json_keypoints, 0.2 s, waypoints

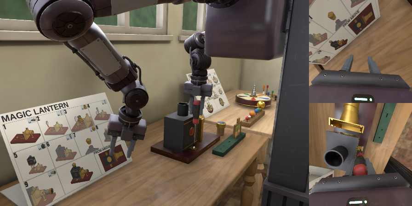R 285 -187 992, 1 1 -100, -95 -30 -2, 29. L 350 200 934, 32 -2 -95, -67 -71 -21, 44. Base. Camera -179 750 1292, 57 -78 -25, -81 -59 2
{"right": {"points": [283.5, -187.9, 1112.4, 308.6, -179.3, 992.9, 261.9, -194.1, 992.0]}, "left": {"points": [312.0, 202.4, 1047.5, 328.1, 176.6, 927.0, 371.5, 222.4, 940.3]}, "base": [0.0, 0.0, 0.000]}

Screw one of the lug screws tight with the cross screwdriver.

{"right": {"points": [285.0, -188.5, 1112.9, 292.7, -179.5, 993.1, 278.6, -193.7, 992.8]}, "left": {"points": [311.9, 202.5, 1047.5, 328.1, 176.7, 927.0, 371.5, 222.5, 940.3]}, "base": [-0.1, -0.1, 0.000]}
